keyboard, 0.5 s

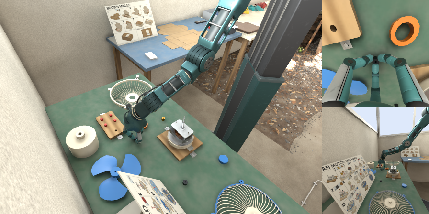R -81 683 500, 0 100 0, 100 0 -8, 15, tips 0 -15 153, 14 8 153, -15 8 153. Base. Camera 1479, 3 69 72, 100 -5 0

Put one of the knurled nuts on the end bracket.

> d6 r30 s1 q1 x15 thumb 0 5 -3 index -6 -3 -3 middle 6 -3 -2
